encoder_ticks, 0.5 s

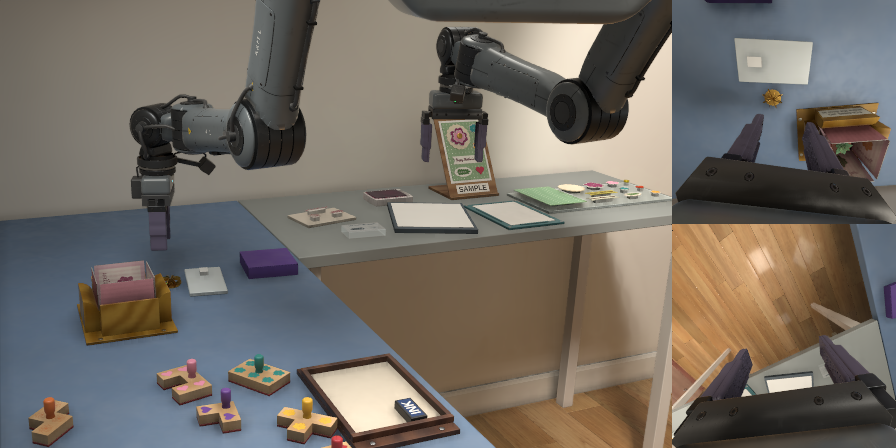R joints 23 -7 -21 81 8 -106 15, 531 -64 236, 0 0 -100, 0 100 0, 94. L joints 12 5 26 75 36 -88 30, 425 490 102, -1 0 -100, -100 -4 1, 56. Torso joints 712. Base. Camera -984 275 561, 95 -7 -29, -7 -100 2
2313,1966,1804,2973,2137,846,2218,94,2187,2110,2348,2903,2454,1041,2387,56,712,0,0,2048

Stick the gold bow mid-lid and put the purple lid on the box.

2313,1966,1804,2973,2137,846,2218,94,2276,2085,2414,2720,2434,1186,2448,56,712,0,0,2048
